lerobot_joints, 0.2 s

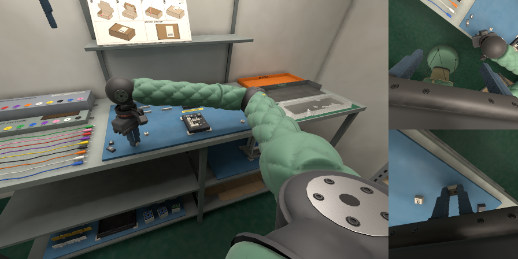R joints 76 50 -70 123 86 -102 -136, 643 -185 45, 0 1 -100, -45 90 0, 17. L joints 125 25 -88 98 -57 101 -104, 641 -26 436, 0 0 -100, 0 -100 0, 110. Torso joints 488. Base. Camera 130 -57 462, 62 -51 -60, -64 -77 1
{"right_j1.pos": 75.6, "right_j2.pos": 50.0, "right_j3.pos": -70.4, "right_j4.pos": 122.6, "right_j5.pos": 86.2, "right_j6.pos": -101.7, "right_j7.pos": -135.9, "right_grip.pos": 15, "left_j1.pos": 124.9, "left_j2.pos": 25.3, "left_j3.pos": -87.9, "left_j4.pos": 97.5, "left_j5.pos": -56.5, "left_j6.pos": 101.5, "left_j7.pos": -103.6, "left_grip.pos": 100, "t1.pos": 488.4, "forward.pos": 0.0, "left.pos": 0.0, "turn_left.pos": 0.0}

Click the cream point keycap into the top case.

{"right_j1.pos": 75.4, "right_j2.pos": 54.4, "right_j3.pos": -68.9, "right_j4.pos": 124.1, "right_j5.pos": 87.7, "right_j6.pos": -102.0, "right_j7.pos": -119.8, "right_grip.pos": 11, "left_j1.pos": 124.9, "left_j2.pos": 25.2, "left_j3.pos": -87.9, "left_j4.pos": 97.5, "left_j5.pos": -56.5, "left_j6.pos": 101.5, "left_j7.pos": -103.6, "left_grip.pos": 100, "t1.pos": 488.2, "forward.pos": 0.2, "left.pos": 0.0, "turn_left.pos": 0.0}
